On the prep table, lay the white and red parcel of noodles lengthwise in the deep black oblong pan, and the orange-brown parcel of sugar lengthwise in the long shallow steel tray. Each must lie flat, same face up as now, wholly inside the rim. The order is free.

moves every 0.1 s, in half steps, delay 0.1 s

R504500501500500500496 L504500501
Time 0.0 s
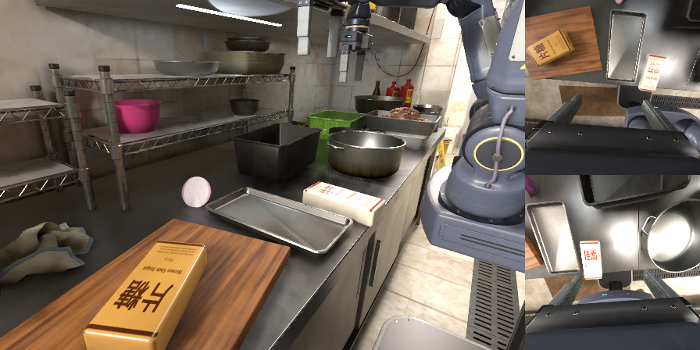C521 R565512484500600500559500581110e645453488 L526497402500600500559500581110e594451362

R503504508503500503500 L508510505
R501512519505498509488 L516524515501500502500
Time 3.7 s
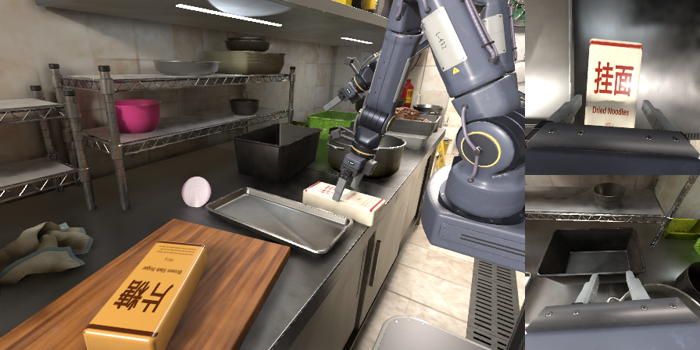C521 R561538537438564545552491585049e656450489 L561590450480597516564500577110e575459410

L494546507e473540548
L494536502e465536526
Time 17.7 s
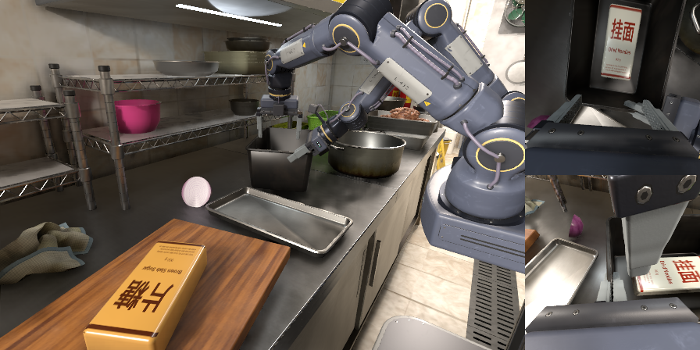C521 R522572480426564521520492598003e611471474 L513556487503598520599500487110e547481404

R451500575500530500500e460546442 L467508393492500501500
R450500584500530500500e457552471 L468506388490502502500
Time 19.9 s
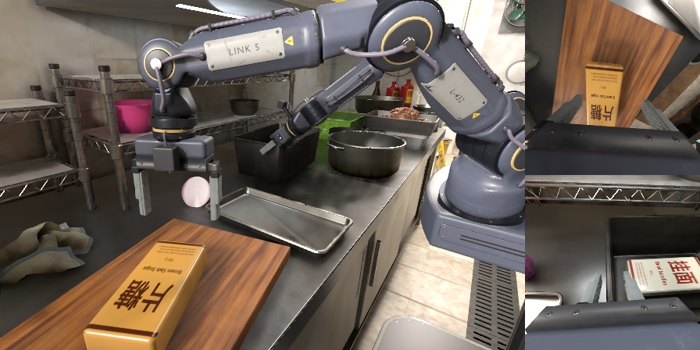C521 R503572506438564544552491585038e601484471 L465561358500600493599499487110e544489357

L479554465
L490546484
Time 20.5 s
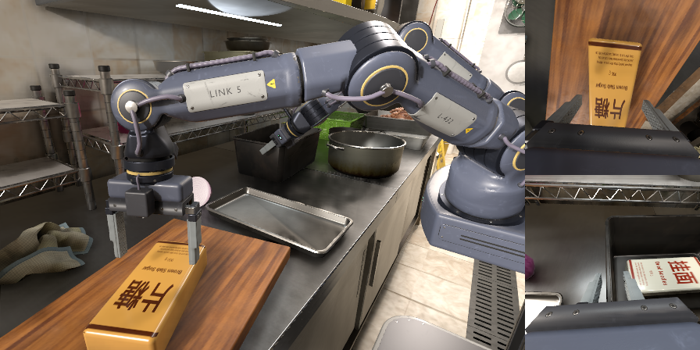C521 R503572506438564545552491585038e601484471 L459573348499600492599500487110e539500356

hold
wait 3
L507498502
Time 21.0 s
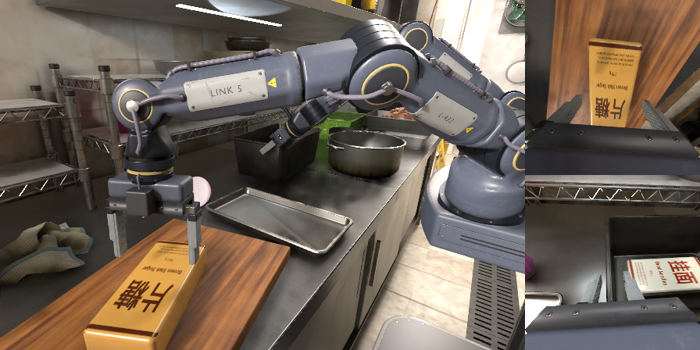C521 R503572506438564545552491585038e601484471 L459573348499600492599500487110e539500356

hold
hold
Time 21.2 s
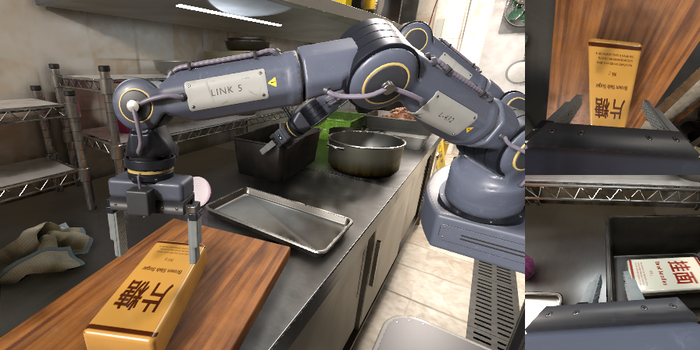C521 R503572506438564545552491585038e601484471 L459573349499600492599500487110e539500356

L504500501
R508492497 L504506501
R512476493 L502518499
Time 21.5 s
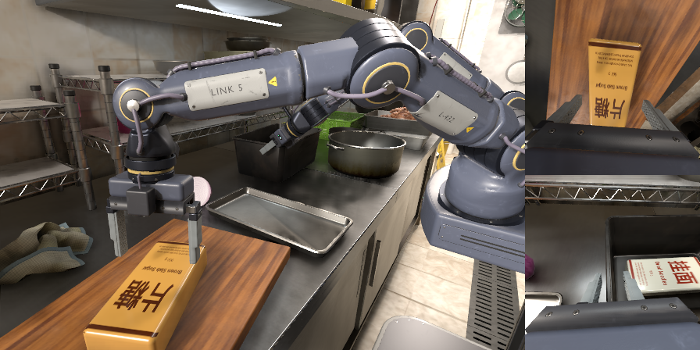C521 R503572506438564545552491585038e601484471 L459573349499600492599500487110e539500356

R521452488 L502534495
R530432483 L502546495
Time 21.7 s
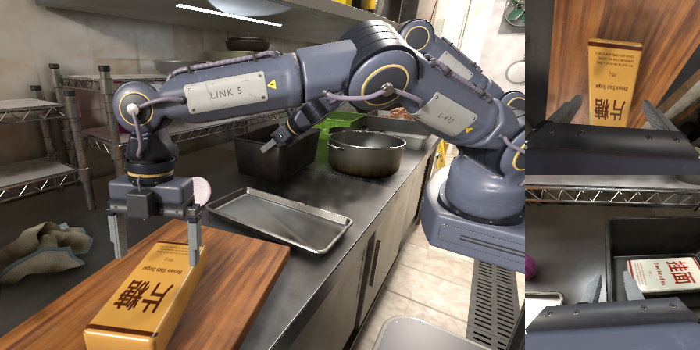C521 R503570505438564545552491585038e602482471 L459574348499600492599500487110e538501356

R547424483500500500517 L502552495
R569428485 L502556495
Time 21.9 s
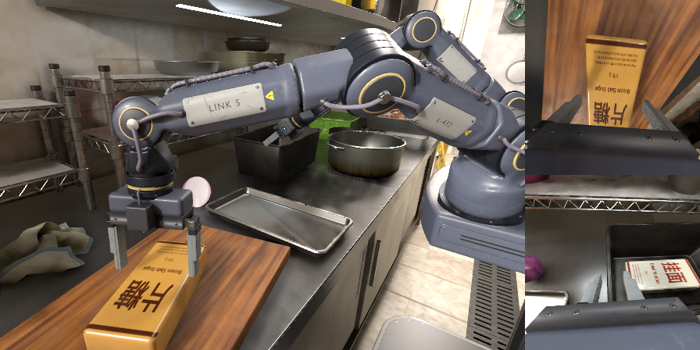C521 R506562503438564545552491585038e607476472 L459580348499600492599500487110e538503356

R586446492500502500540 L505548496
R597462498 L506538498
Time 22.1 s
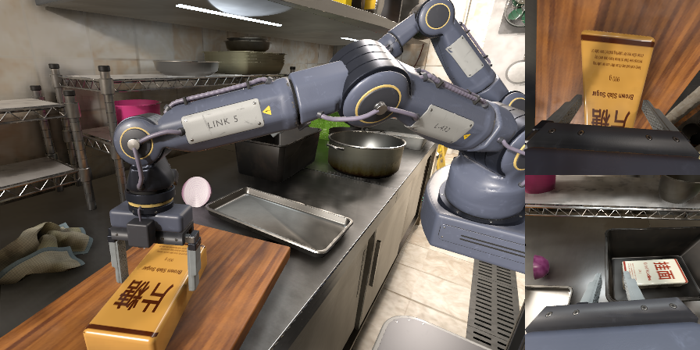C521 R513554502437564544552492585038e614469471 L458586347499600492599500487110e536507356

R600474500502500499540 L506522498500500500473
R598478500500500500540
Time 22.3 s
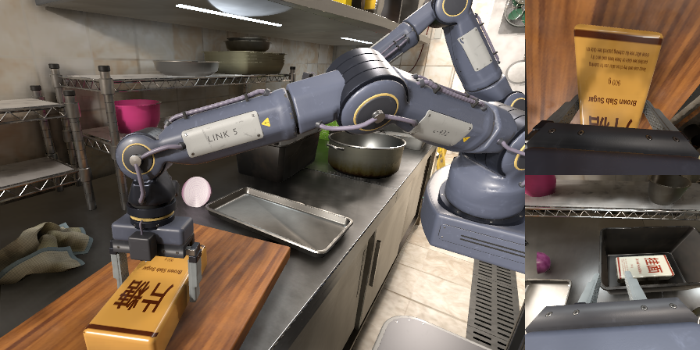C521 R523549501438564545552492585051e622462470 L459590347499600492599500487110e536509355

R588482502500500500540 L504500501
R563488503500502500530
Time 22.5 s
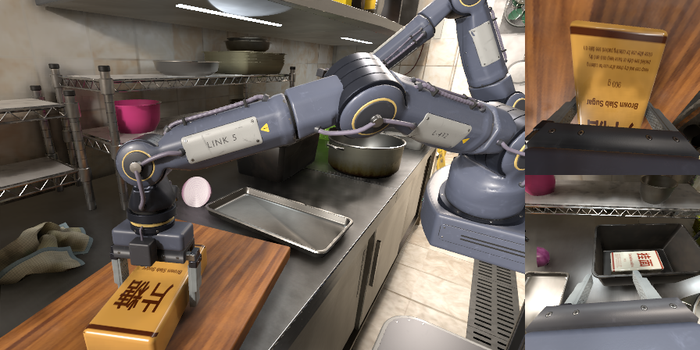C521 R534547501437564544552492585079e631456469 L459592347499600492599500487103e536510355

R541494502
hold
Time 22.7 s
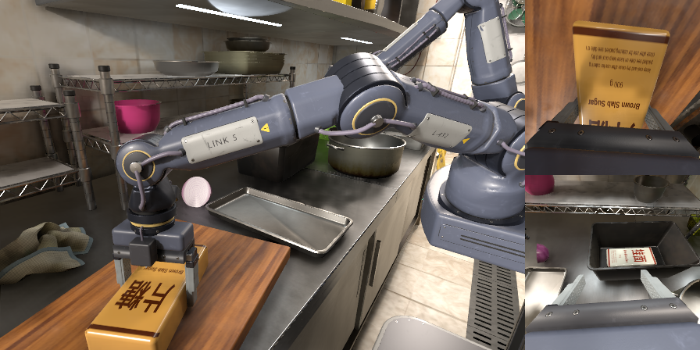C521 R540545501437564544552492585101e637454469 L459592347499600492599500487100e536510355

hold
hold
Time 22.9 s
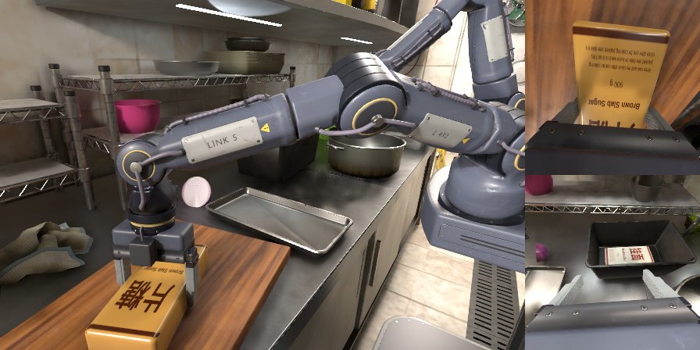C521 R543545501438564545552492585109e638453470 L459592347499600492599500487100e536510355

hold
hold
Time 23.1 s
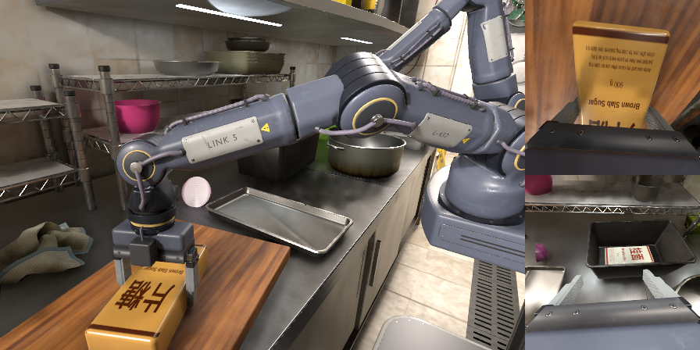C521 R543545501438564545553492585109e638453470 L459592347499600492599500487100e536510355

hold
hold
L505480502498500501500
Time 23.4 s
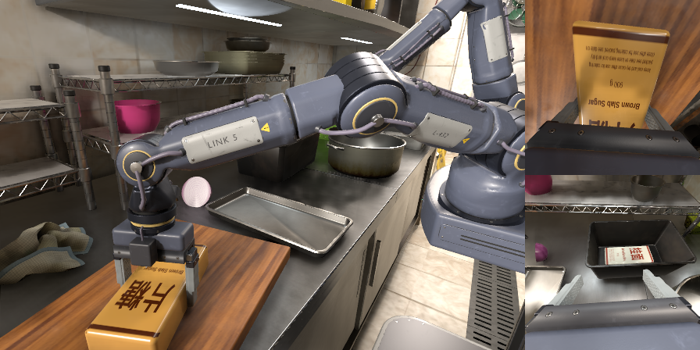C521 R543545501438564545553492585109e638453470 L459592347499600492599500487100e536510355

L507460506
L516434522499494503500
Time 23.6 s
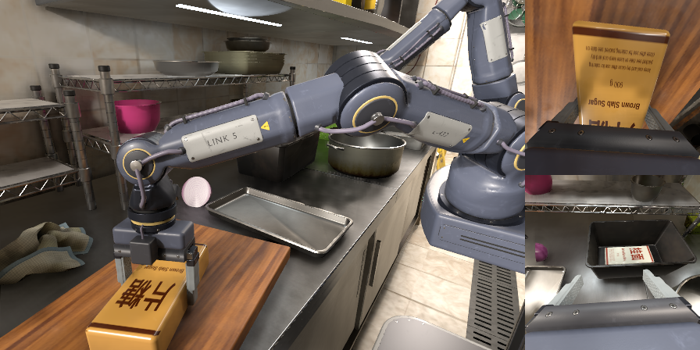C521 R542545501438564545553492585109e638453470 L459590347499600491599499487100e536509355

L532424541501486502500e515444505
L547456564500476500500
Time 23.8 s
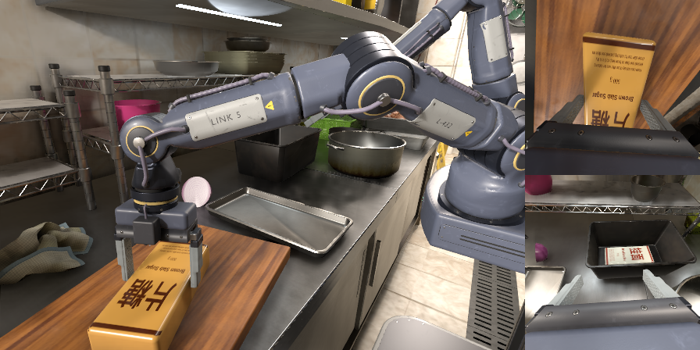C521 R543545501438564545553492585109e638453470 L461582350499600491600500491104e537503356

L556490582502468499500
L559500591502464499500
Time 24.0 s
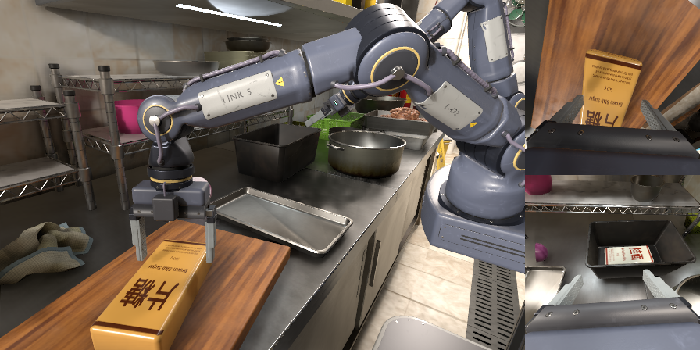C521 R543545501438564545553492585109e638453470 L466579358500600491600500501104e541496356

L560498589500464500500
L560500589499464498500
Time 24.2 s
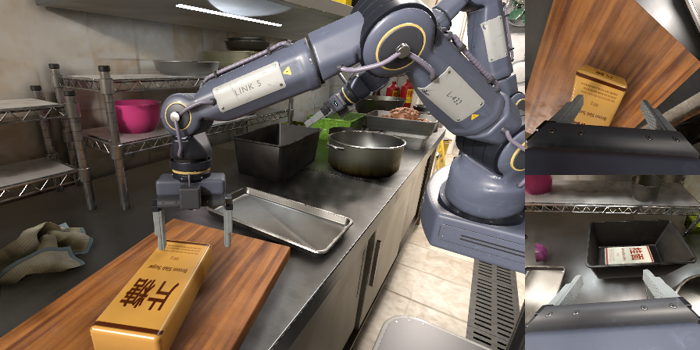C521 R543545501438564545553492585109e638453470 L472579368501600491599501515104e543489359

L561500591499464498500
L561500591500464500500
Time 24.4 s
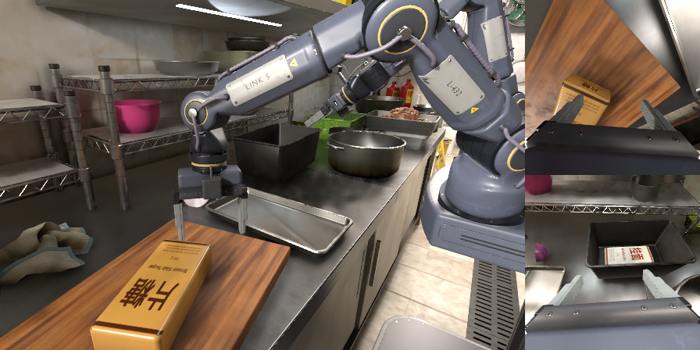C521 R543545501438564545553492585109e638453470 L478579378502600491596500528104e545485362

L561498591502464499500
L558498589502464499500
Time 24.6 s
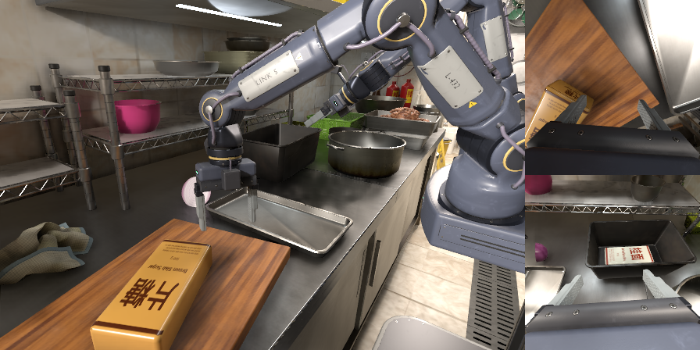C521 R543545501438564545553492585109e638453470 L485579388503600492591501541086e547481366

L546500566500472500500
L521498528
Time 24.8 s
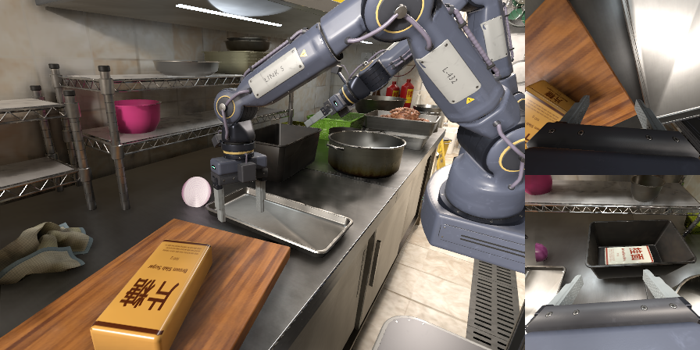C521 R543545501438564545553492585109e638453470 L490579397504600493585500553083e548478370

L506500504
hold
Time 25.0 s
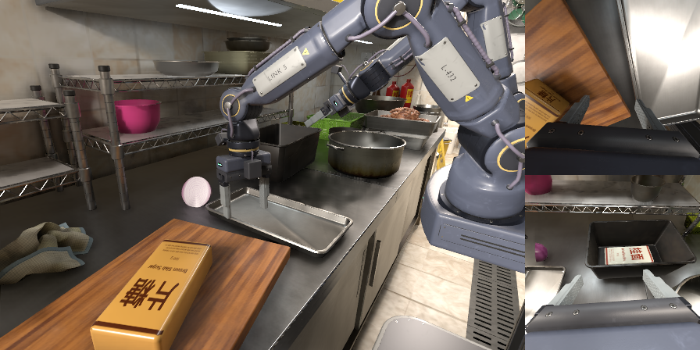C521 R543545501438564545553492585109e638453470 L491579399504600492583501555083e548477372

hold
L495494485500500500507
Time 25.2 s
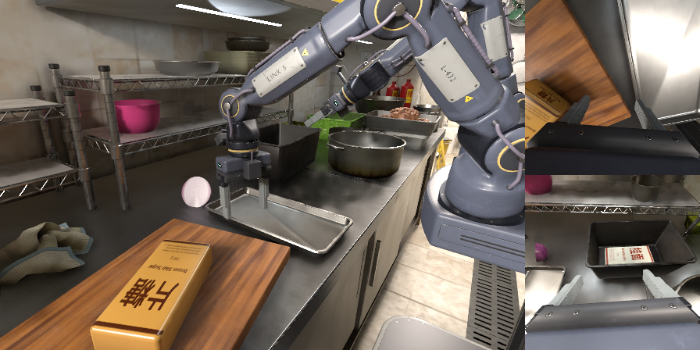C521 R543545501438564545553492585109e638453470 L491579399505600493583500555083e548477372

L484486468500500500520
L471480445500502500500
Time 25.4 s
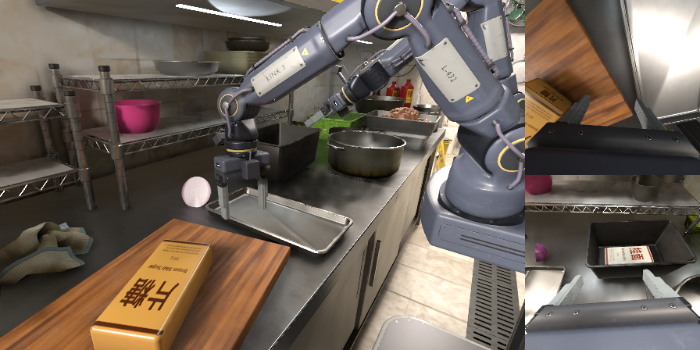C521 R543545501438564545553492585109e638453470 L490578397505600492583500555083e548477371

L461476429501508502527
L453478417503518501500
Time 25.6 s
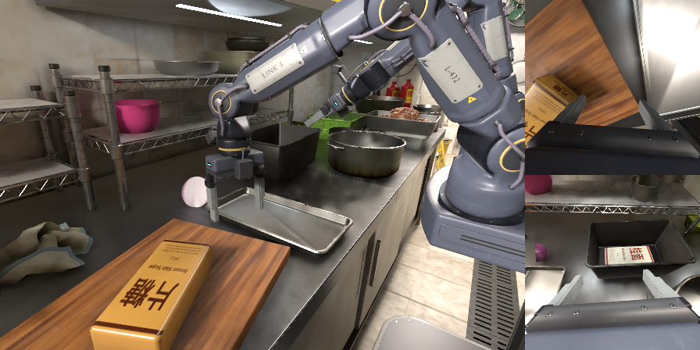C521 R543545501438564545553492585109e638453470 L486576390505600493584500554104e548477369

L452484415503526501500
L458492426503530501500
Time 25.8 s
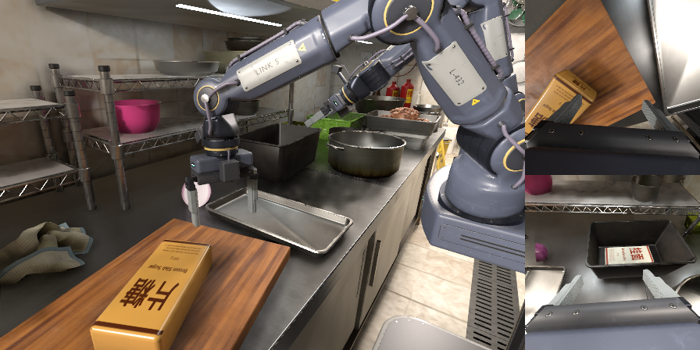C521 R543545501438564545553492585109e638453470 L480573381504600493588500547110e548479366

L463496433504534501500
L465500440504536501500
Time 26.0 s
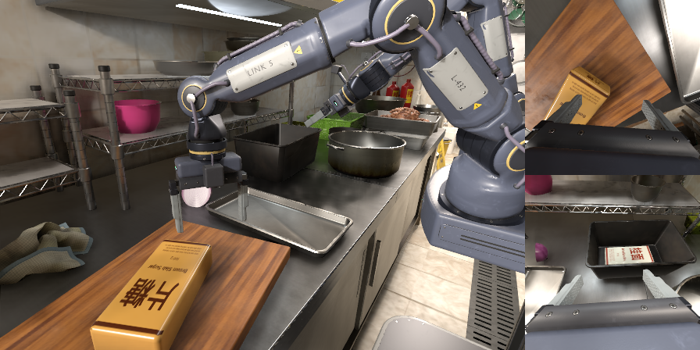C521 R543545501438564545553492585109e638453470 L476573373503600494593499536110e547482363

L465500440503536503500
L467498440503536503500
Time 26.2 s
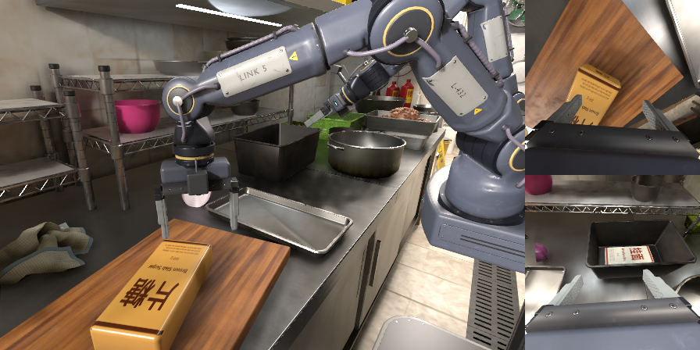C521 R543545501438564545553492585109e638453470 L471573366502600496598499522110e545485360

L468498441505536502500
L468500441504536501500
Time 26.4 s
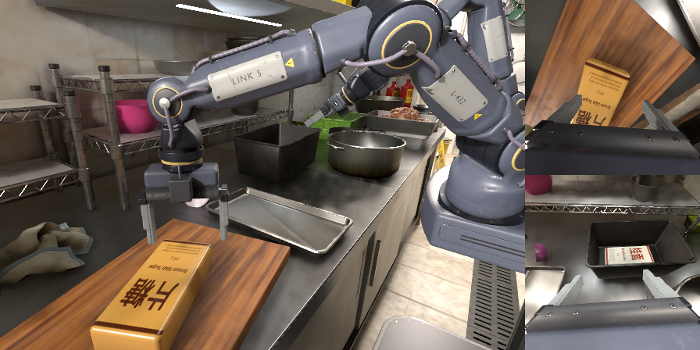C521 R543545501438564545553492585109e638453470 L469572361501600497599499512110e544489357

L470500447503532501500
L479500459501526502500
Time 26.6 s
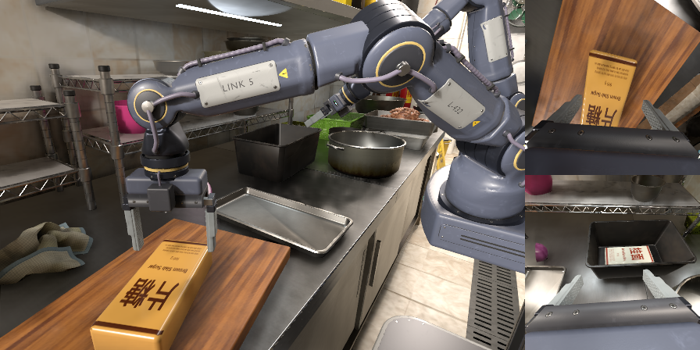C521 R543545501438564545553492585109e638453470 L464573353501600499600499495110e542494355

L488500473501518502500
L495500487
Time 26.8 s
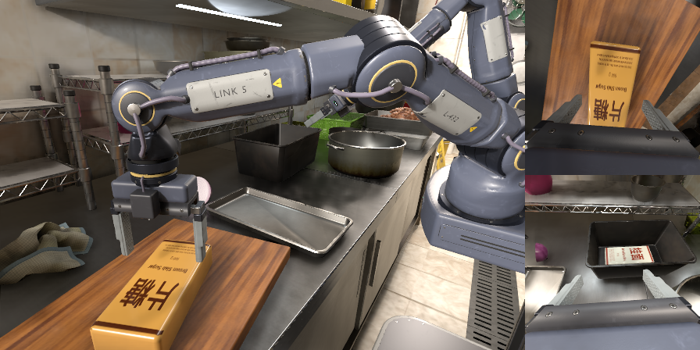C521 R543545501438564545553492585109e638453470 L461573349500600499599499486110e540499354

hold
hold
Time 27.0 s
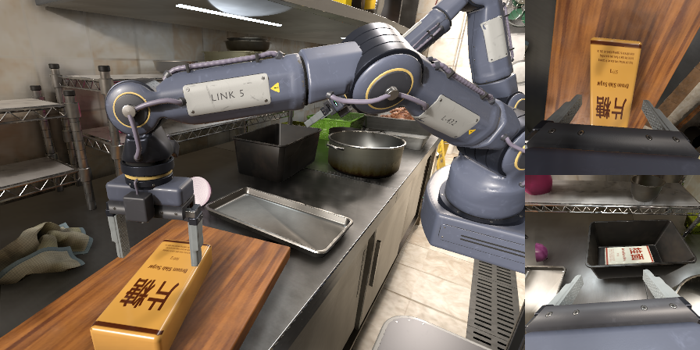C521 R543545501438564545553492585109e638453470 L460573348500600500599500484110e539501354

hold
L504512501
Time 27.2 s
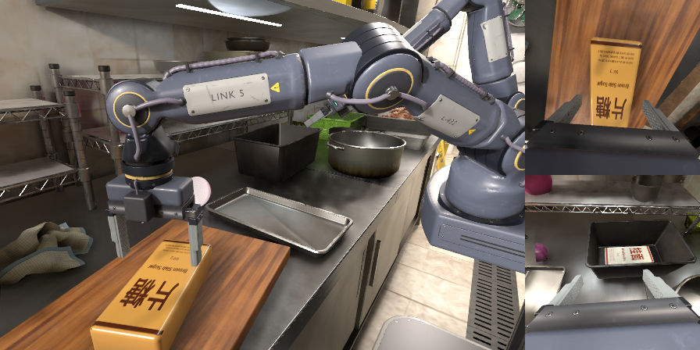C521 R543545501438564545553492585109e638453470 L460573348500600500599500485110e539501354

L505528502
L503544503
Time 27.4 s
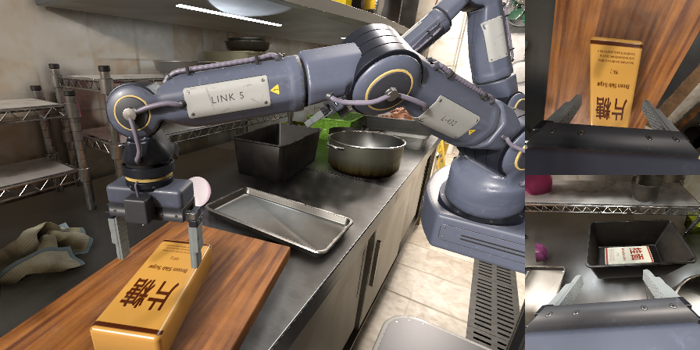C521 R543545501438564545553492585109e638453470 L460575348500600500599500485110e539502354

L503552503
L504556501
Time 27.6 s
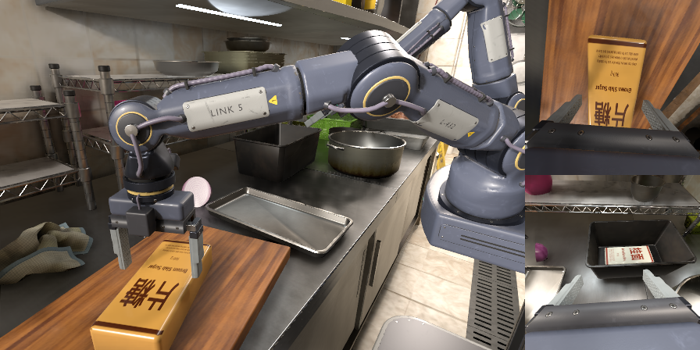C521 R543545501438564545553492585109e638453470 L460578348500600500599500485110e538503354

L504556501
L504546501
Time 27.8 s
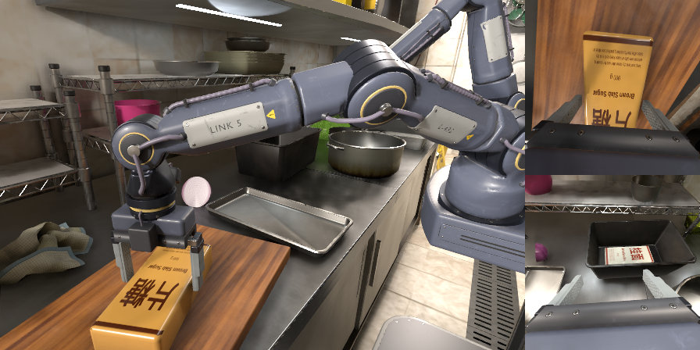C521 R543545501438564545553492585109e638453470 L460586348500600500599500485110e537506354

L504532501
L506516500
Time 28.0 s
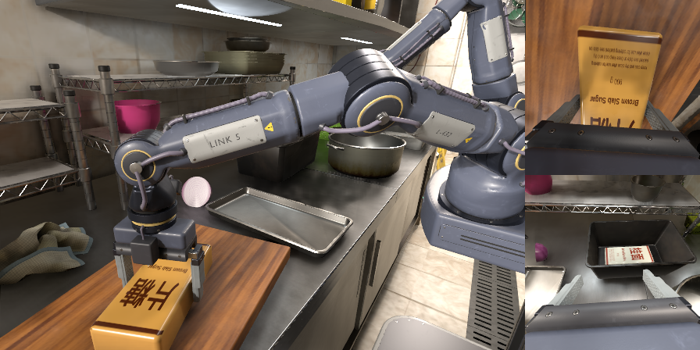C521 R543545501438564545553492585109e638453470 L460591348500600500599500485110e537509354

hold
L504498501
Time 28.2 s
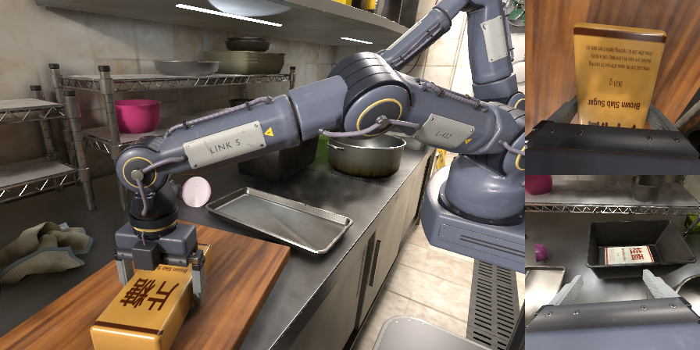C521 R543545501438564545553492585109e638453470 L460593348500600500599500485110e536510354

L504498501500500500473
hold
